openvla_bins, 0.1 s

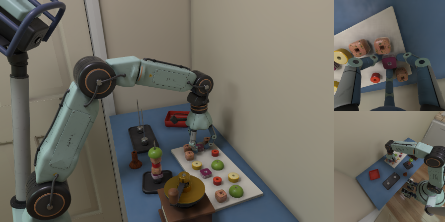R 120 131 1032, 5 90 44, 52 -40 75, 39, tips 0 -28 147, 24 14 146, -23 14 146. Base. Camera 605, -5 -90 -44

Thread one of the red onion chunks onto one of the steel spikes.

128 128 128 128 128 128 65 128 130 128 126 127 128 129 128 128 128 128 128
